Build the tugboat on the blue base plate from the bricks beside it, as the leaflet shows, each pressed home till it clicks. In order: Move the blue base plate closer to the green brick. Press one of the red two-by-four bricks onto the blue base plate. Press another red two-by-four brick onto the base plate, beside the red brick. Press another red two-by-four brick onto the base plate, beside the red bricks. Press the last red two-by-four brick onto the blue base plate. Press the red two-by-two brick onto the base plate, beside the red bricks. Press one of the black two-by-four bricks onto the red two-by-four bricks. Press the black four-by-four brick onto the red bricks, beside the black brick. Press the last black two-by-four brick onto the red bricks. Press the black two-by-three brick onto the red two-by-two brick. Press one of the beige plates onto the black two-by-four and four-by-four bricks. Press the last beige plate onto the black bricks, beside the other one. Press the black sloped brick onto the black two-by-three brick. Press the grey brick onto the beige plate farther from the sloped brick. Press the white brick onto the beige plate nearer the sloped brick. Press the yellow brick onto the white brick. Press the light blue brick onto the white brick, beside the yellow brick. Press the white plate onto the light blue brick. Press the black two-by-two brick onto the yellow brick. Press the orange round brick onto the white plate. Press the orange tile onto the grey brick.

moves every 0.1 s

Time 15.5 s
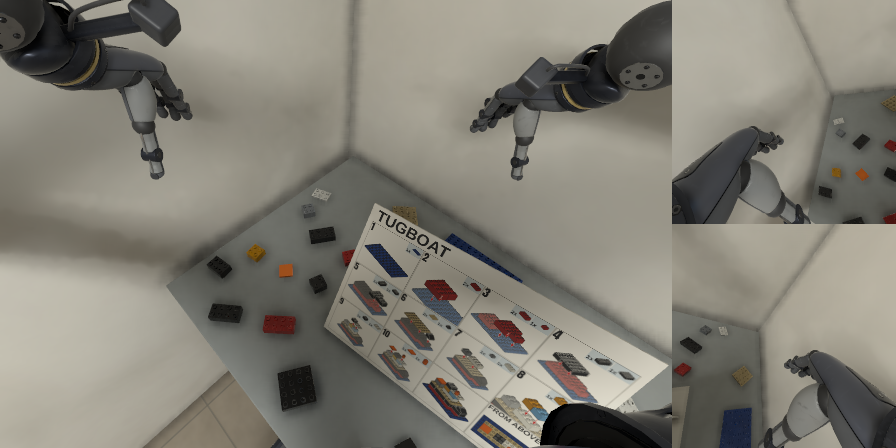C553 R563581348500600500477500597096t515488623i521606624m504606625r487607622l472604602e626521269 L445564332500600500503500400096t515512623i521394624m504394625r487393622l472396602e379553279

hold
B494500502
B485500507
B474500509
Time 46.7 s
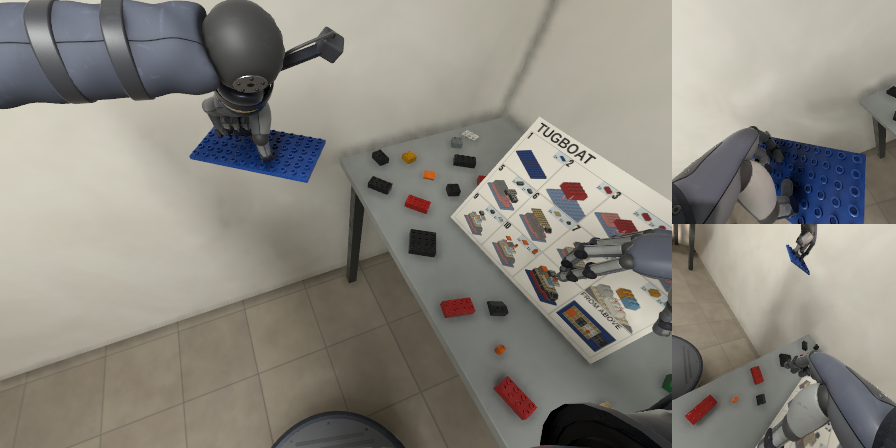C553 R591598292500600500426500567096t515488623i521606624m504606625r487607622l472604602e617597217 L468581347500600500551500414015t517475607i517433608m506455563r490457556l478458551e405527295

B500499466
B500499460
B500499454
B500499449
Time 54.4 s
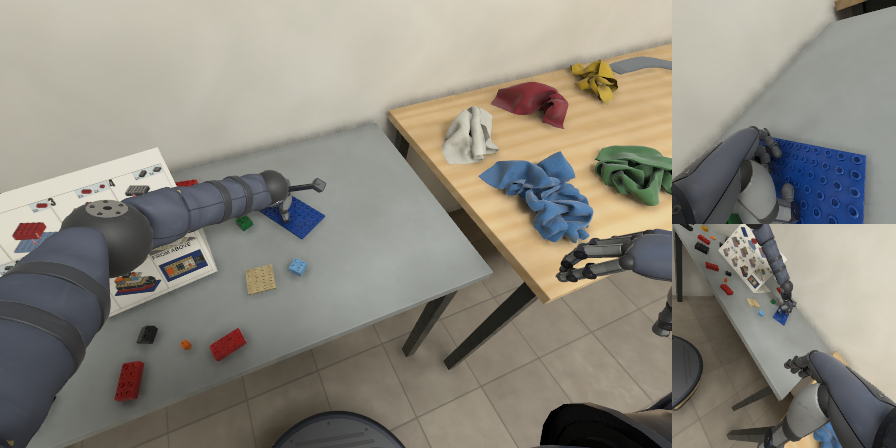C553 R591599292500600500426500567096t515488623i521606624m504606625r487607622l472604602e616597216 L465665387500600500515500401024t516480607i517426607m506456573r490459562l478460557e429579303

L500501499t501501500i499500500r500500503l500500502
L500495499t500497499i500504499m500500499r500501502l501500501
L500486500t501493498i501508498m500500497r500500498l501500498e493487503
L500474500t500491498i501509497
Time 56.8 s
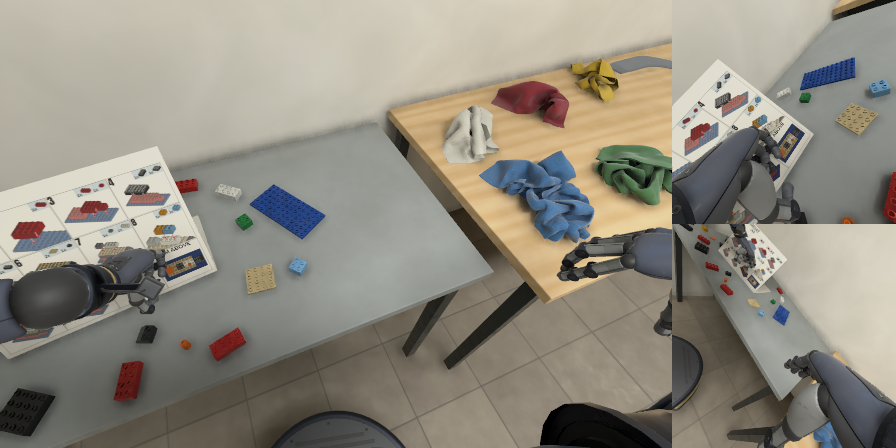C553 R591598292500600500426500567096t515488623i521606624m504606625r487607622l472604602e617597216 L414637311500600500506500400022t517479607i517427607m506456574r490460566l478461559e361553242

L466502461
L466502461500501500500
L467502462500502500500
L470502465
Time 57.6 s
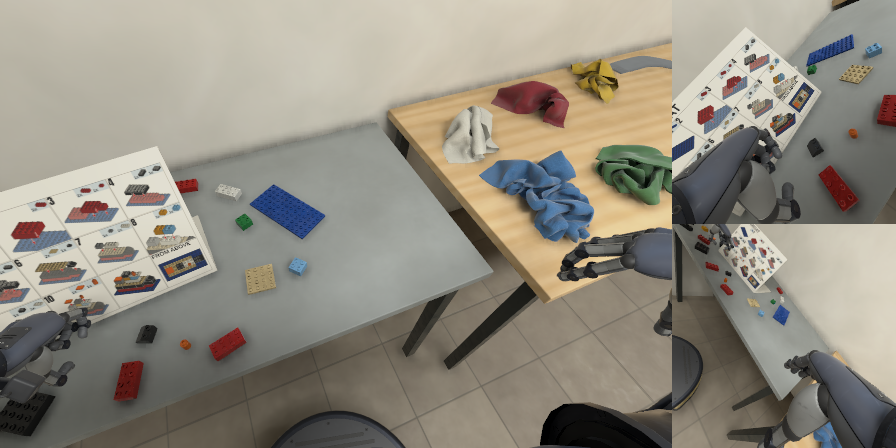C553 R591598292500600500426500567096t515488623i521606624m504606625r487607622l472604602e617597216 L390638285500600500504500400022t517479607i517427607m506456574r490460566l478461560e366550196

hold
hold
hold
B503500504
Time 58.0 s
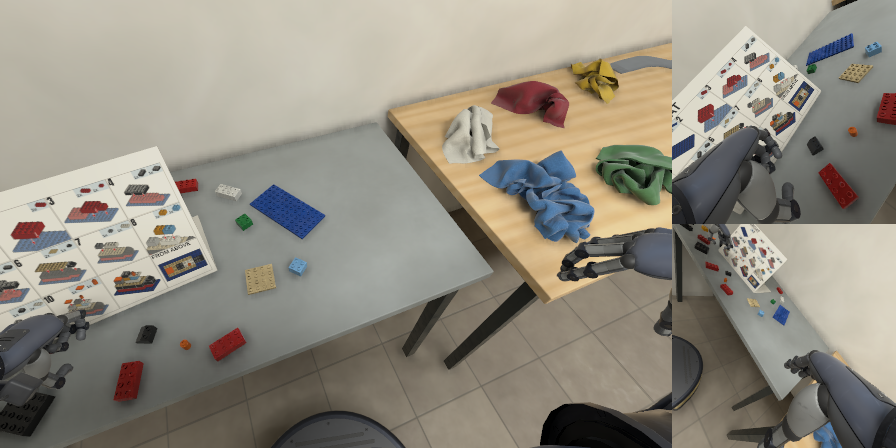C553 R591598292500600500426500567096t515488623i521606624m504606625r487607622l472604602e617597216 L390638285500600500504500400022t517479607i517427607m506456574r490460566l478461559e366550195

L500500500500501500500 B511500514
B523501530
R499501504 L499501502 B534501545
R498501506 L498502503499499500500 B543502557
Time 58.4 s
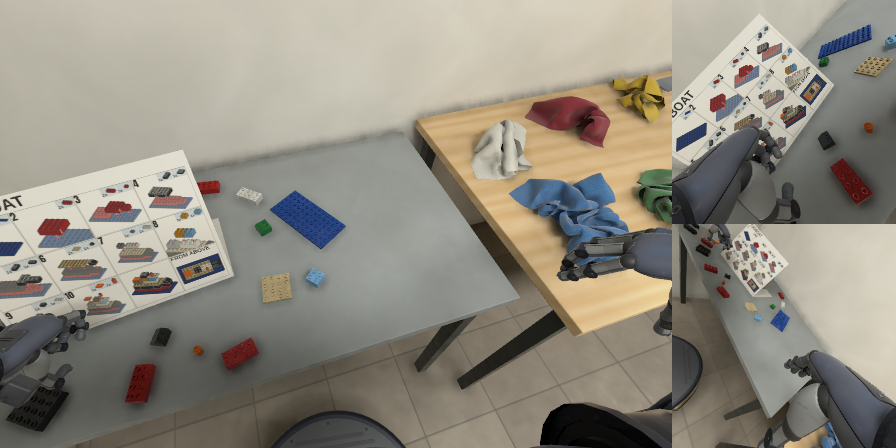C553 R591598292500600501426500567096t515488623i521606624m504606625r487607622l472604602e617597211 L390638285500600500503500400022t517479607i517427607m506456574r490460566l478461559e366550196

B550503565
L499500500 B554504570
B554504570
B552504567
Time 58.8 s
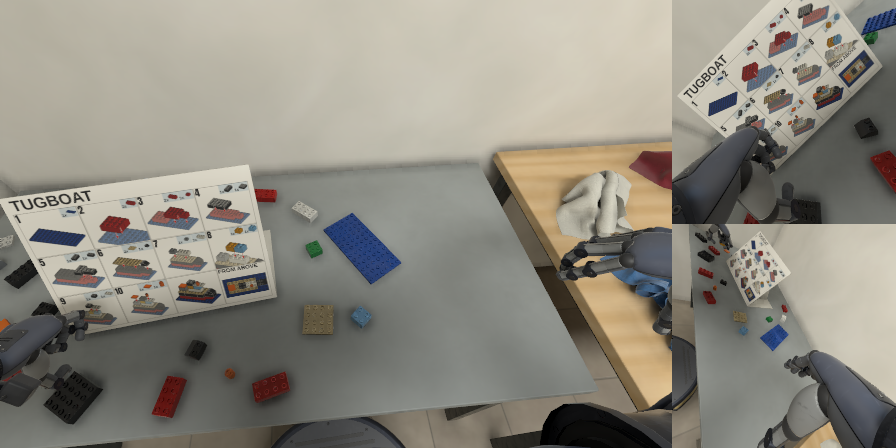C553 R591598292500600500426500567096t515488623i521606624m504606625r487607622l472604602e617597210 L390638284500600500504500400022t517479607i517427607m506456574r490460566l478461559e366550195

B548503560
B541502550
L500500499 B531502539
B520501525
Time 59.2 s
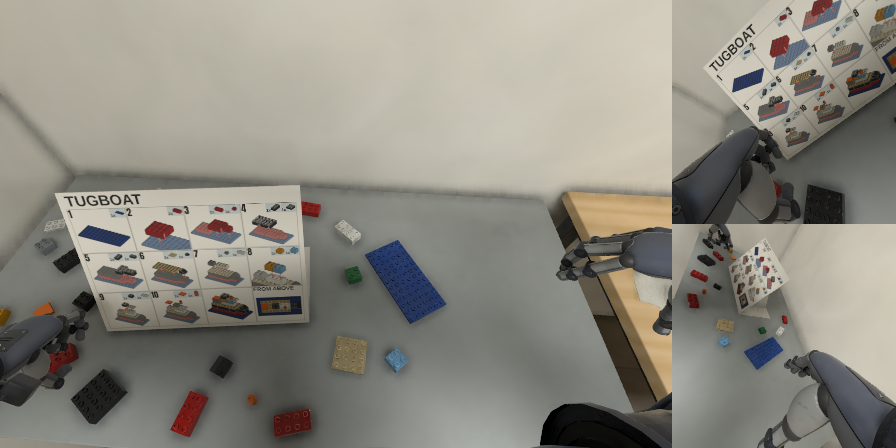C553 R591598292500600500426500567096t515488623i521606624m504606625r487607622l472604602e617597212 L390638284500600499504499400022t517479607i517427607m506456574r490460566l478461559e366550194

R501499496 B508501510
L501498499 B501501510
B499501524
L500500499 B499501534
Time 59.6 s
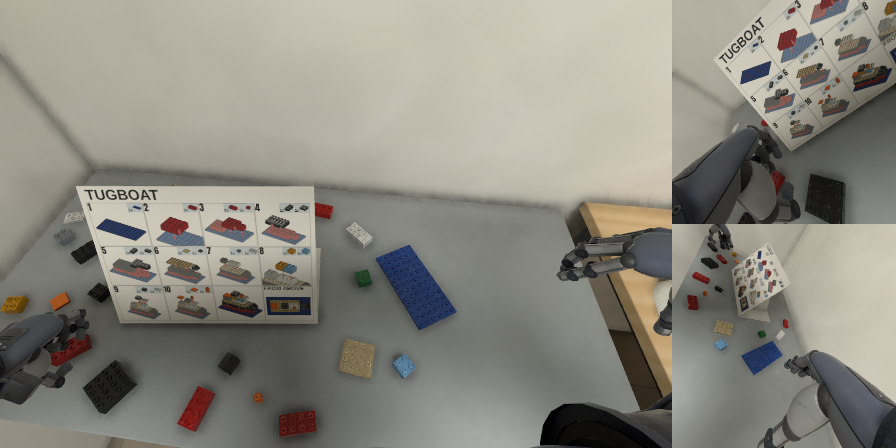C553 R591598292500600500426500567096t515488623i521606624m504606625r487607622l472604602e617597215 L390638285500600500504500400022t517479607i517427607m506456574r490460566l478461559e365550198

B500501530
B500501515
hold
hold
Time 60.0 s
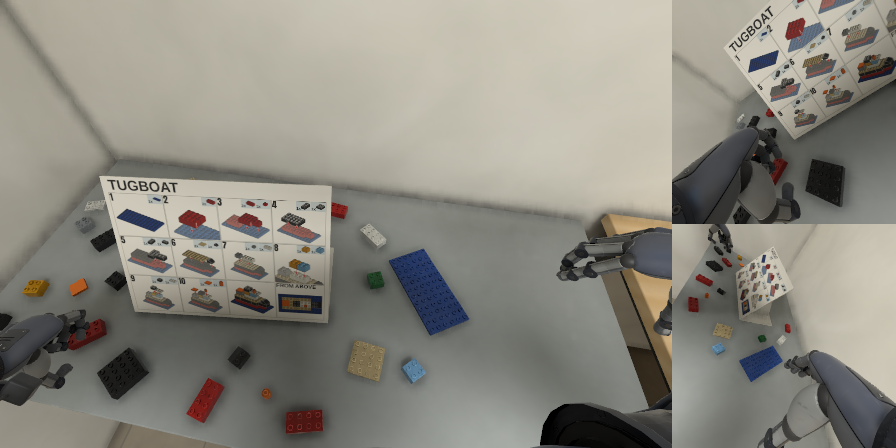C553 R591598292500600500426500567096t515488623i521606624m504606625r487607622l472604602e617597216 L390638285500600500504500400022t517479607i517427607m506456574r490460566l478461559e366550195

R501500499
hold
hold
hold
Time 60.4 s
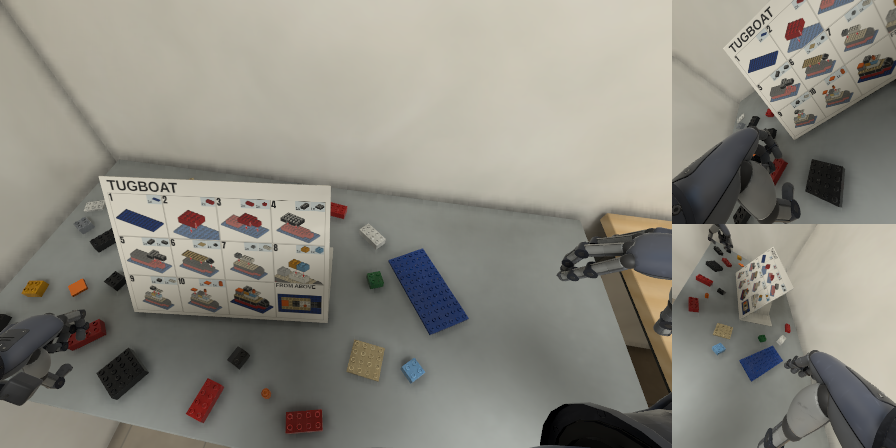C553 R591598292500600500426500567096t515488623i521606624m504606625r487607622l472604602e617597216 L390638285500600500504500400022t517479607i517427607m506456574r490460566l478461559e366550195

hold
B500500500
Rr500498500
Ri501500500m501500500r500480501l501492504
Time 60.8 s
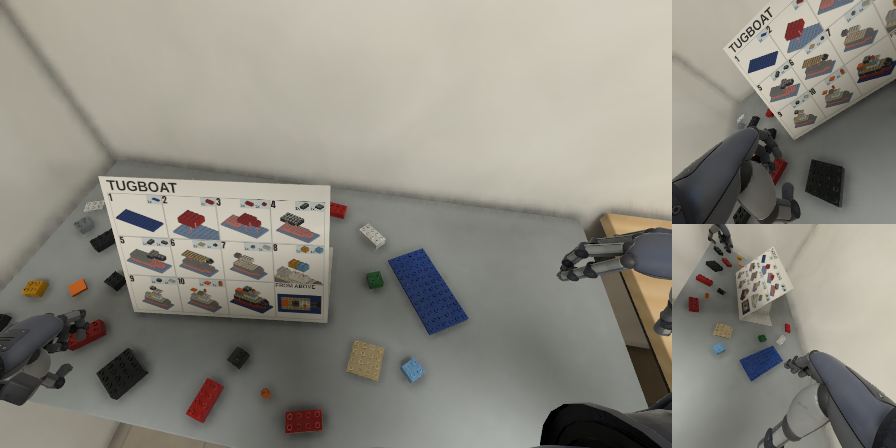C553 R591598292500600500426500567096t515488623i521606624m504606625r488605622l472604602e617597216 L390638285500600500504500400022t517479607i517427607m506456574r490460566l478461559e366550195

Ri502500500r501448487l503463506
Rm502500500r502437457l507439486
Ri502500500r502457447l506445457
Rr502485460l505472453
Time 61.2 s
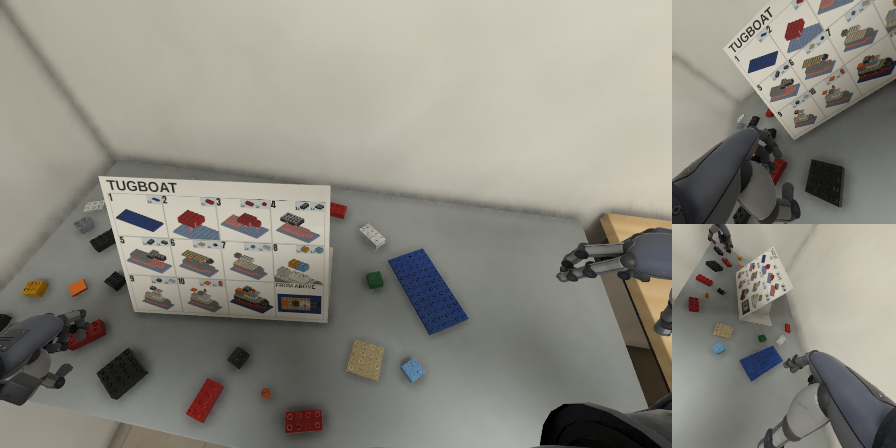C553 R591598292500600500426500567096t515488623i523605624m506606625r489540576l479539578e617597216 L390638285500600500504500400022t517479607i517427607m506456574r490460566l478461560e366550195

Rr501499486l501496471
Rr500500498l500501491
R499500501t500504501i500493501m500496500r500500497l500501497
R493502508t500512501i500485501m500488500
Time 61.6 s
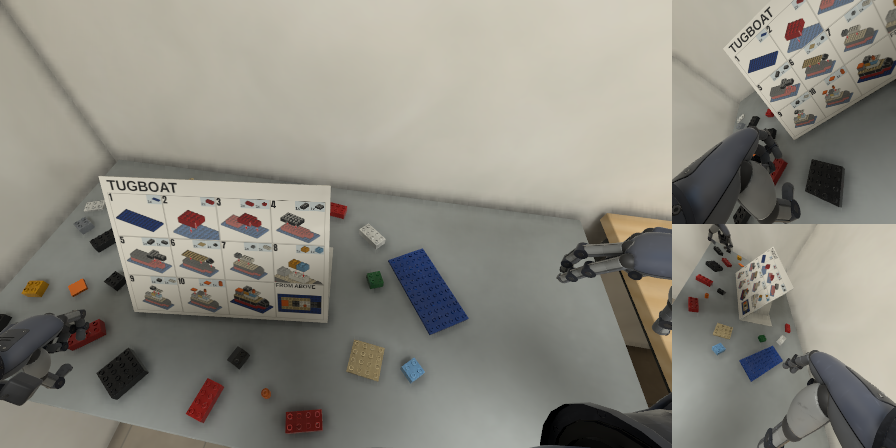C553 R591598292500600500426500567096t515490624i524601625m506604625r490540568l479539560e617597216 L390638285500600500504500400022t517479607i517427607m506456574r490460566l478461560e366550195

R485504517500499500500t500511501i500486501m500488500l500500499
R476505524t500513500i500489500m500488500
R469507528500498500500t500512500i500489500m500488500
R464510529501497500500t500513500i500489500m500488500
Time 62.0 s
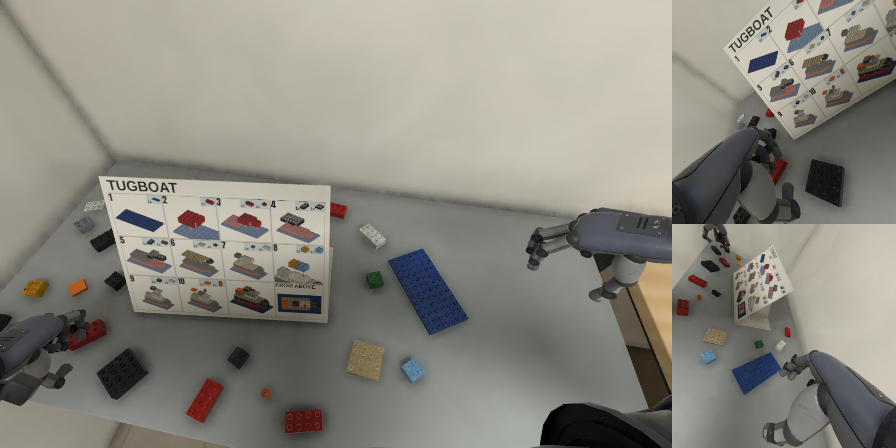C553 R579601303500600499424501565065t515506624i524584626m506588625r490540567l479539560e623593225 L390638285500600500504500400022t517479607i517427607m506456574r490460566l478461560e366550195

R460511530501497501500t500506500i500496500m500489500
R457511529501497501500t500505500i500496500m500495500
R458512526501497501500t500503500m500496500
R469509517501497501500t500499500i500500499m501500500
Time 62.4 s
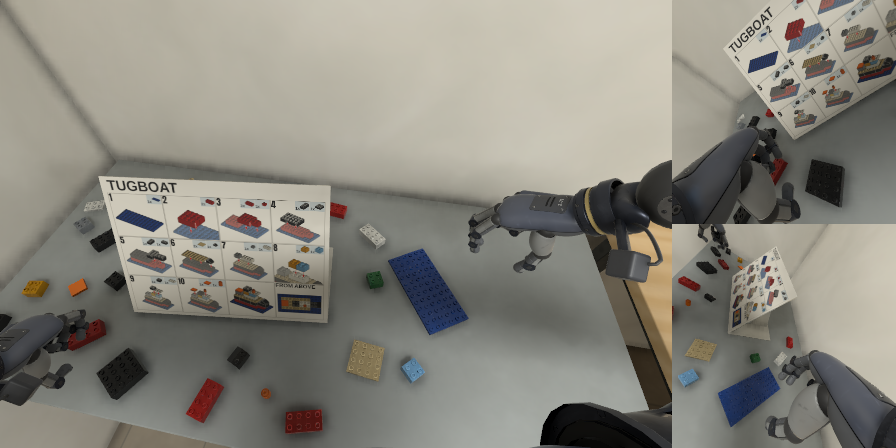C553 R562606315500600499421501561051t515513624i524579626m506580625r490540566l479539560e631581242 L390638284500600500504500400022t517479607i517427607m506456574r490460566l478461559e366550195

R480505509t500506500i500497500m500496500r500500499l500500499
R484504506t500502500i500499500m500499500l501500500
R485504506501499501500t500506499i500496500m500497499l500500499e506473517
R485504507501498501500t500499500i500501500m500501500l500500501e506465519
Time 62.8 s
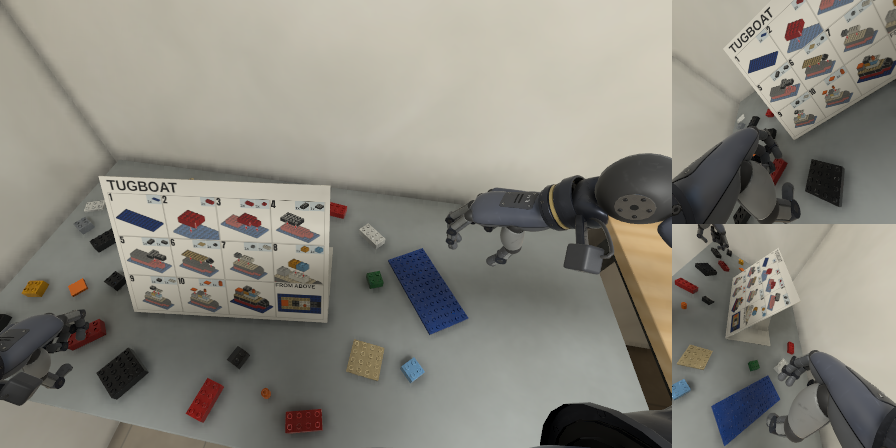C553 R554608318500600500420500560045t515517624i524577625m506577625r490540566l479539559e633570251 L390638285500600500504500400022t517479607i517427607m506456574r490460566l478461559e366550195

R485504507e502476519
R484505506e496506517
R478507505501499501500t500499500e486539519
R473508505500497501500e480550523
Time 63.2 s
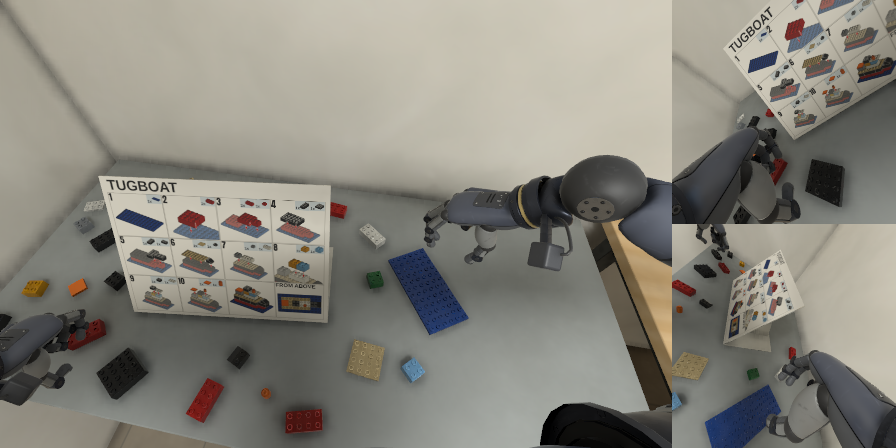C553 R546611320499600501419499558049t515515624i524579625m506579625r490540566l478539560e632572260 L390638285500600500504500400022t517479607i517427607m506456574r490460566l478461559e366550195

R470508505500497500500
R462510500500497500500
R453512494501496500500
R451513487501496500500
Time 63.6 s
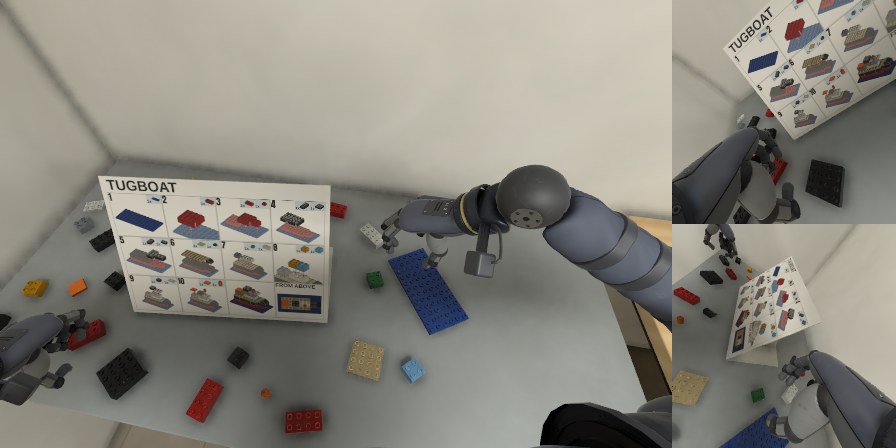C553 R528616319499600501416499554049t515515624i524579625m506579625r490540566l478539560e619591272 L390638285500600500504500400022t517479607i517427607m506456574r490460566l478461559e366550195

R453512482500496501500
R455512479500496501500
R455512477501496501500
R455513476501496500500
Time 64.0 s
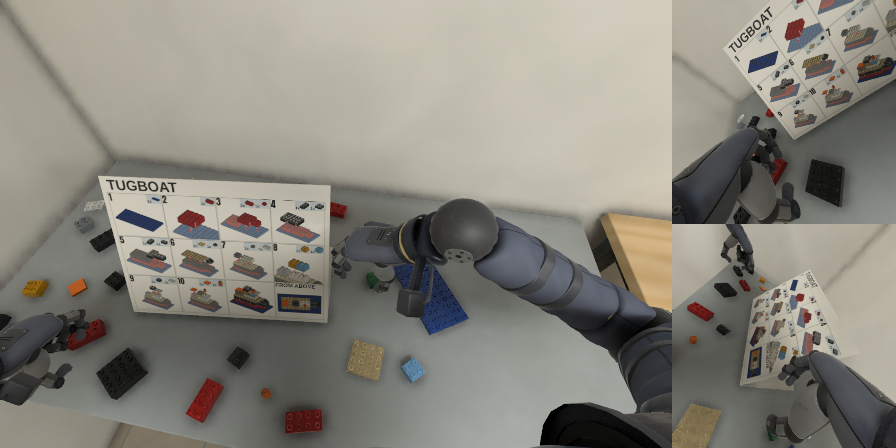C553 R507621310498600501412498548049t515515624i524579625m506579625r490540566l478539560e602605279 L390638285500600500504500400022t517479607i517427607m506456574r490460566l478461559e366550195

R455513476500496500500
R455514477500496501500
R456514478500497501500
R456515477500497501500
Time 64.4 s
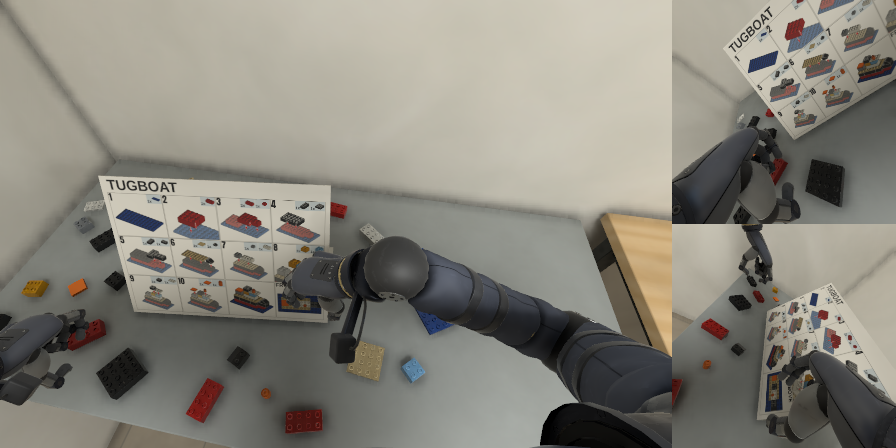C553 R487628300498600501410498544049t515515624i524579625m506579625r490540566l478539560e584616282 L390638285500600500504500400022t517479607i517427607m506456574r490460566l478461559e366550195

R455515478500496500500
R455515478500496500500
R456515478
R456516477500499501500
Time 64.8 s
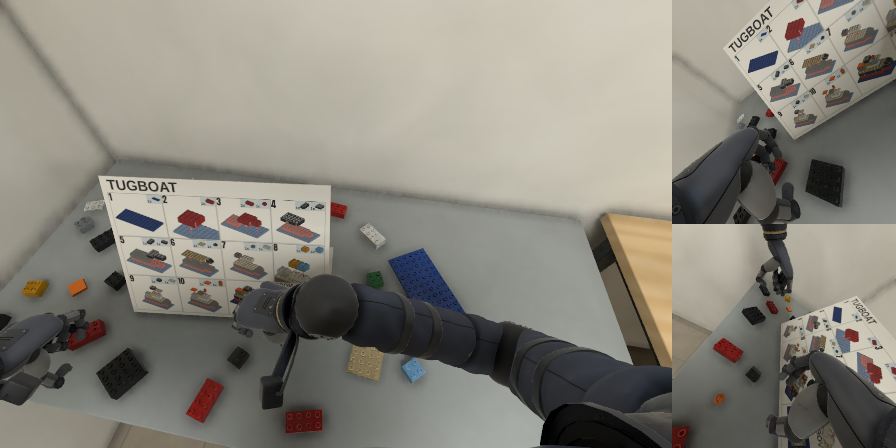C553 R467635290498600501408498540049t515515624i524579625m506579625r490540566l478539560e565622280 L390638285500600500504500400022t517479607i517427607m506456574r490460566l478461560e366550195

R457515476501499501500
R458515474
R458515473
R462516474
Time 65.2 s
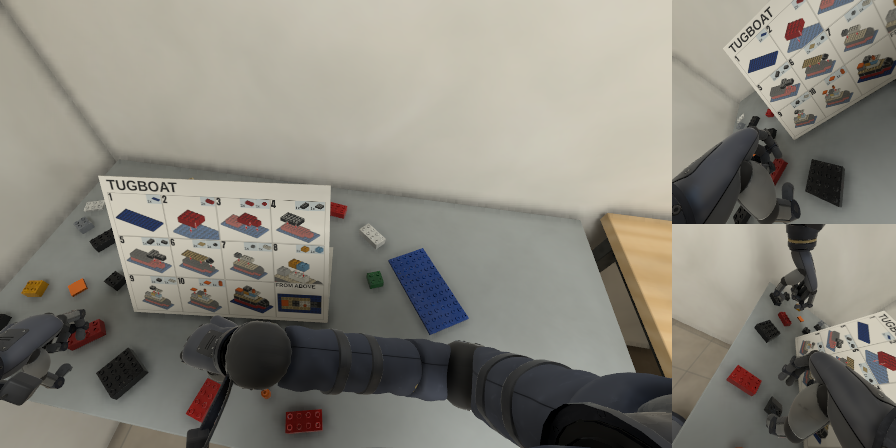C553 R448642278498600501408497539049t515515624i524579625m506579625r490540566l478539560e548626274 L390638285500600500504500400022t517479607i517427607m506456574r490460566l478461560e366550195

R468519476e477497498
R477524482e488492513
R486528490e496492516
R495527496e502497508
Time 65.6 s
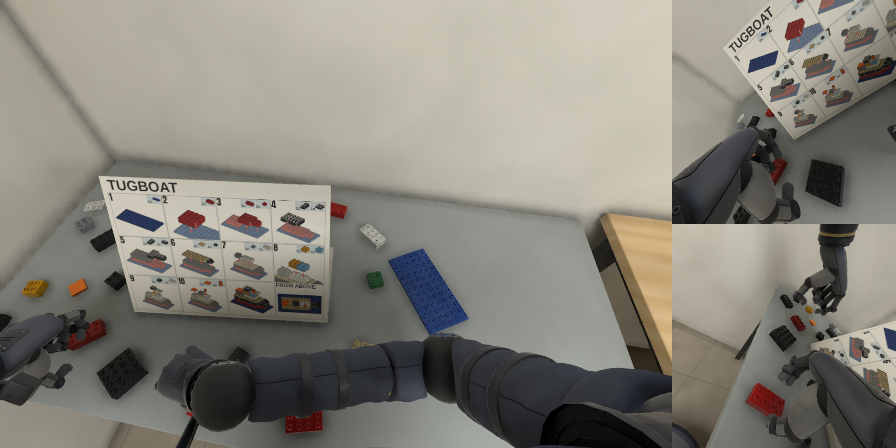C553 R439653271498600502408497539049t515515624i524579625m506579625r490540566l478539560e540624276 L390638285500600500504500400022t517479607i517427607m506456574r490460566l478461559e366550195

R500523499
R501518500
R501513500
R500507500
